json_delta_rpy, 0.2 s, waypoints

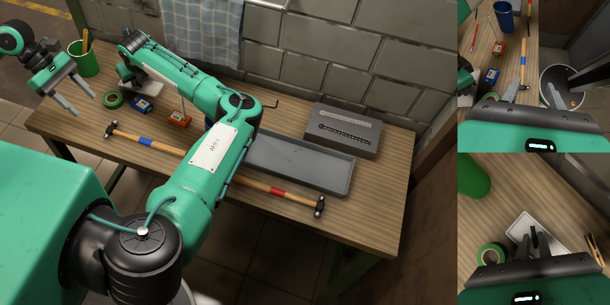R 664 118 19, 23 29 -93, 77 -63 0, 18. L 443 137 155, -12 -66 -74, -98 17 1, 56. Base. Camera -38 -409 911, 51 16 -85, 31 -95 1

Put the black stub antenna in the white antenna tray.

{"right": {"position": {"x": -0.2, "y": 0.4, "z": 18.8}, "rotation": {"roll": -0.1, "pitch": 0.1, "yaw": 0.0}, "grip": 0.19}, "left": {"position": {"x": 0.1, "y": 0.0, "z": 0.0}}}
